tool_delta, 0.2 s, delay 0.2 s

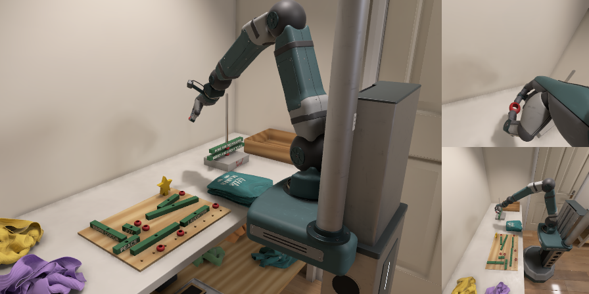R -114 365 1341, -46 89 -1, -4 -1 100, 9, tips 18 30 107, 18 63 108, 6 44 64. Base. Camera 1371, 0 33 94, 100 0 0

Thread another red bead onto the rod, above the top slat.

R463571433492500515491t500502499i501496498m500500500 B500500500
